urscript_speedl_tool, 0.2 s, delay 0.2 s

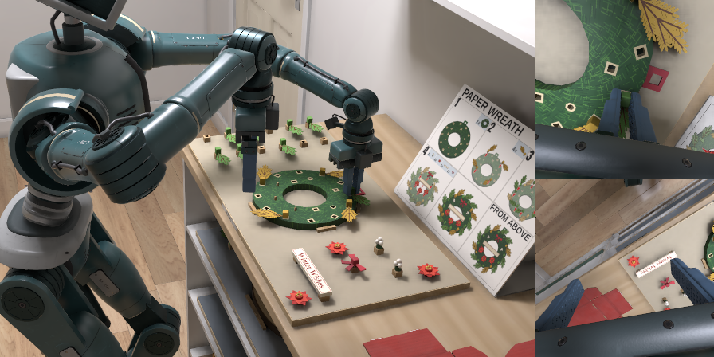R -10 628 1135, 0 100 0, 0 0 100, 110. L 221 889 1518, -1 100 2, 91 0 42, 12. Base. Camera 1778, 2 50 87, 100 -3 0

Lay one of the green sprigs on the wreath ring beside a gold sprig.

speedl(in_tool([0.000, 0.000, 0.000, 0.00, 0.00, 0.00]), a=5) # right
rq_move(0) # right
speedl(in_tool([0.000, 0.000, 0.000, 0.00, 0.00, 0.00]), a=5) # left
rq_move(204) # left
set_base([0.000, 0.000, 0.00])
